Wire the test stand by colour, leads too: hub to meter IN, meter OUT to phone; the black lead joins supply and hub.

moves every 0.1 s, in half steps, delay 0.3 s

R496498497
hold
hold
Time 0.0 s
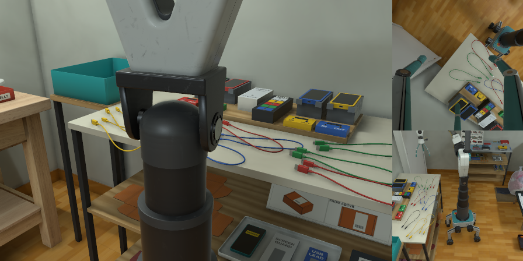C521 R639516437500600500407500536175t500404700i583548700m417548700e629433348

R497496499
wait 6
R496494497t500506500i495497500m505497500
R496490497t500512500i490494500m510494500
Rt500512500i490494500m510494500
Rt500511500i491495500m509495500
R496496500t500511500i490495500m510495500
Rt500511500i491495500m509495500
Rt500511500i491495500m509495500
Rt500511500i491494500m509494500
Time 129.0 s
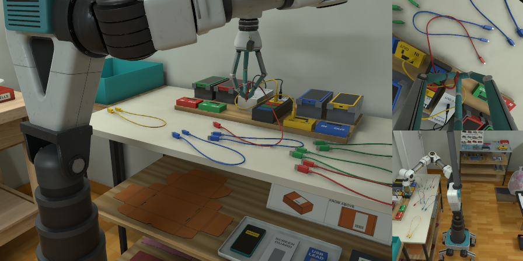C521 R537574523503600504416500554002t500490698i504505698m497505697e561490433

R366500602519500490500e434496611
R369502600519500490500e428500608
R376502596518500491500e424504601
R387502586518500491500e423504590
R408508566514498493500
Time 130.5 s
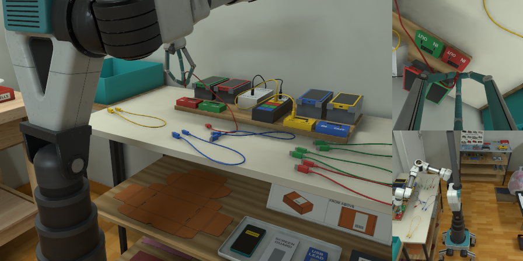C521 R487575567518594529416500554002t500490698i504505698m497505697e533489478

hold
hold
hold
hold
hold
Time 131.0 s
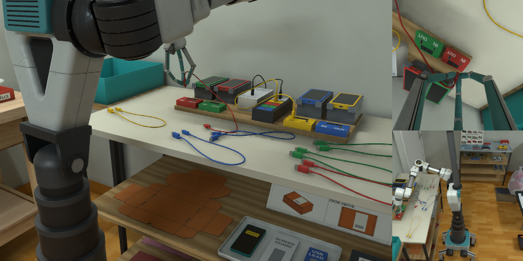C521 R487575567518594529416500554002t500490698i504505698m497505697e533489478

hold
hold
hold
hold
R496518500496506500500
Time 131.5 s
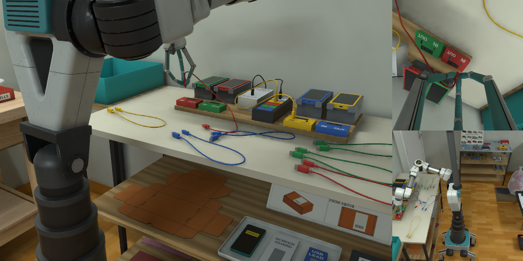C521 R487575567518594529416500554002t500490698i504505698m497505697e533489478

R495536503494514501500
R495544503492516502500
R496540505495514503500
R496530502496508502500
R497526499
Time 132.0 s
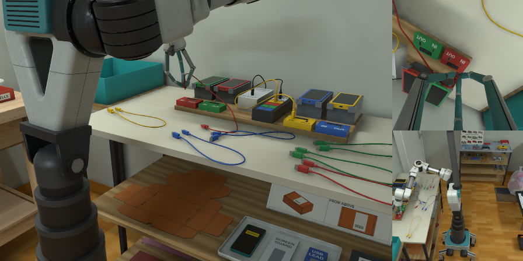C521 R487578567519595527418501557002t500490698i504505698m497505697e532491479

R497514499
R497506499
hold
hold
hold
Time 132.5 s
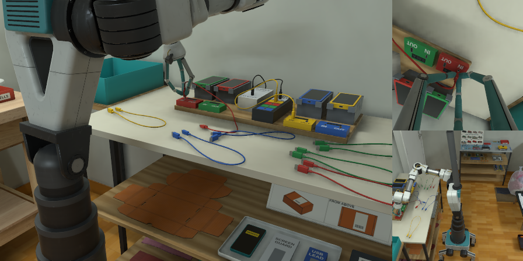C521 R486585567519596523421501562002t500490698i504505698m497505697e530495482

hold
hold
hold
R496498497504500500500
R496498497508498498500e508498494
